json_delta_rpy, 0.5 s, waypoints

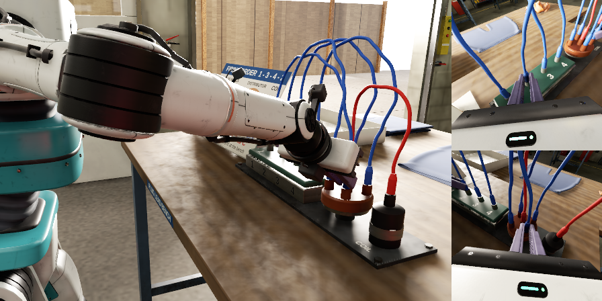R 627 -246 108, 70 42 -57, 52 -86 0, 13. L 631 62 102, 72 -40 -56, -49 -87 0, 13. Base. Camera 190 -866 380, 28 92 -28, 96 -30 0

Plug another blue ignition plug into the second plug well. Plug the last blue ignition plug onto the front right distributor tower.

{"right": {"position": {"x": -0.1, "y": 0.0, "z": 2.9}, "rotation": {"roll": -0.1, "pitch": -0.5, "yaw": 0.0}, "grip": 0.22}, "left": {"position": {"x": 0.3, "y": 0.8, "z": 2.0}, "grip": 0.19}, "base": {"forward": -0.1, "left": 0.0, "turn_left": 0.0}}
